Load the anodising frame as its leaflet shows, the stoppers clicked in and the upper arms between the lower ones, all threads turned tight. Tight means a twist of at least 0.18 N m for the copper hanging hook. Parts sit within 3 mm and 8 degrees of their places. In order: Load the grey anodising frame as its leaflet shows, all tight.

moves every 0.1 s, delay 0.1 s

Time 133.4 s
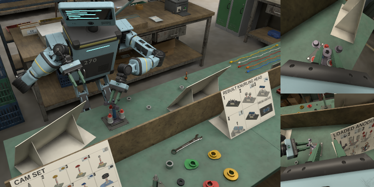C537 R418699535548571448427500432042e331706551 L458742549467571438412500548027e531713637

L500510500e500502501
L500511500
L500511500
L500512500
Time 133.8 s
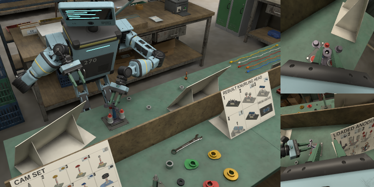C537 R418699535548571448427500432042e331706551 L458746549467571438412500548027e531715638

L500510500
L500507500
L500503500500501500500
hold
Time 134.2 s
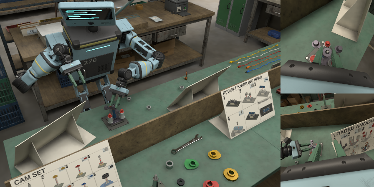C537 R418699536548571448427500432042e331706551 L458749549466571438412500548027e530716638

hold
L500500500500500500500
hold
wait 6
L500500500500500500527
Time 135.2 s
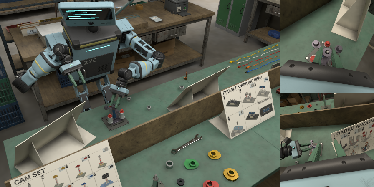C537 R418699535548571448426500432042e331706551 L458749549466571438412500548027e531716638

hold
hold
hold
hold
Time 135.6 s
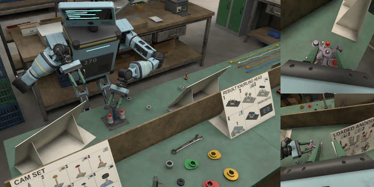C537 R418699535548571448426500432042e331706551 L458749549466571438412500548054e531716638

L501496502
L503489505
L511482512501496500500
L521478522501491500500
L532483529501487500500
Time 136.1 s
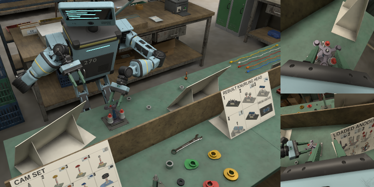C537 R418699535548571448427500432042e331706551 L461744552469571437411500545054e535713642

L540494534502486499500
L544505535502485499500e524498540
L545512534502485500500e522501543
L545517532502485500500e518504544
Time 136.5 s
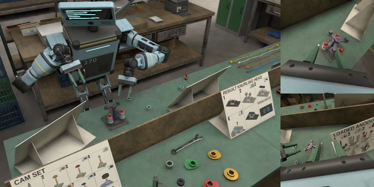C537 R418699535548571448427500432042e331706551 L479742566483573433403500525054e545713659

L545520531502485500500e514505543
L544523529502485499500e512505543
L544527527502486499500e508506541
L542530522501486499500e505507536
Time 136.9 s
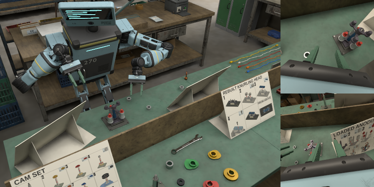C537 R418699536548571448427500432042e331706551 L498751579498574433400500503054e550715677

L540535517501486500500e501509528
L531535508502487500500e499511515
L520529498501491500500
L509520494501495499500
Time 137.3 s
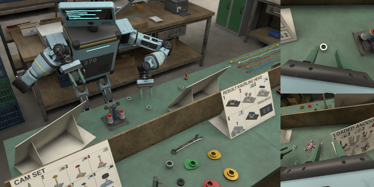C537 R418699536548571448427500432042e331706551 L513765584510576435401500484054e550719684

L503510496
L500502498500499500500
hold
L500500500
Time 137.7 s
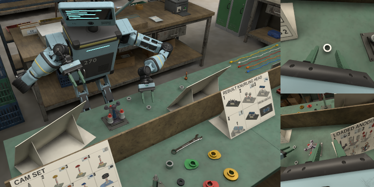C537 R418699535548571448426500432042e331706551 L514769583513576436402500481054e549721683

hold
hold
L500503498
L501508494
L501513491
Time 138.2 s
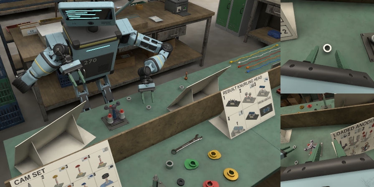C537 R418699536548571448427500432042e331706551 L515770582513576436402500481054e549722682

L502514489
L501513490
L501511493
L501507496
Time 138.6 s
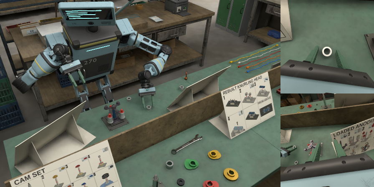C537 R418699535548571448426500432042e331706551 L515776578513576436402500481054e547725679

L501503498
hold
L500500500
L500500500500500500460
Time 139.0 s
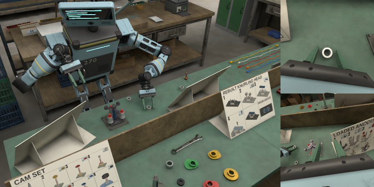C537 R418699535548571448427500432042e331706551 L515777577513576436402500481054e547725679

L500500500500500500460
L500500500500500500460
L500500500500500500469
hold
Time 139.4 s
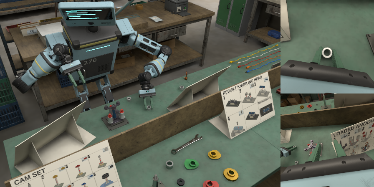C537 R418699535548571448427500432042e331706551 L515777577513576436402500481030e547725679

L500495500
L500487500
L496477497500502500500e504487495
L489468492500505500500
L481462485500507500500
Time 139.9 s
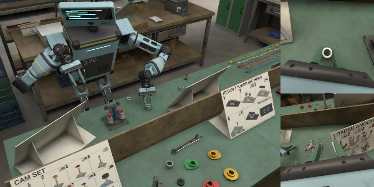C537 R418699535548571448426500432042e331706551 L514770576511576436401500483030e548721677

L475463479500508500500
L470465476500508500500
L468468474500508500500e492487464
L466470473500508500500e490486463
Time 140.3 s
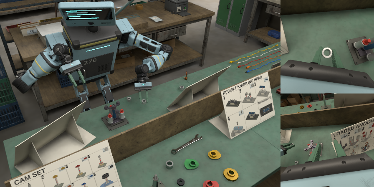C537 R418699535548571448426500432042e331706551 L503754568504576435400500494030e546716664

L465473472500508501500e487488462
L464475471500508501500
L464477471500508500500
L462479470500508500500
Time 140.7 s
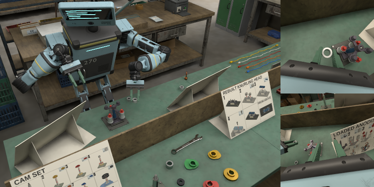C537 R418699535548571448426500432042e331706551 L488743556496576435400500506030e539711647

L461483470500508500500
L462489470499508500500
L463496470499508500500e473494470
L471506476499507500500
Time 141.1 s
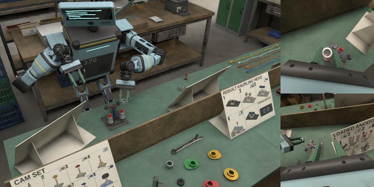C537 R418699535548571448426500432042e331706551 L471737543488576436402500518030e528709633

L483515487500505500500
L493518496
L499509499
L500503500
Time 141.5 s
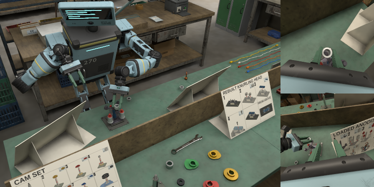C537 R418699535548571448426500432042e331706551 L464742538485576437403500524030e524711630

hold
hold
hold
L500504500
L500509500
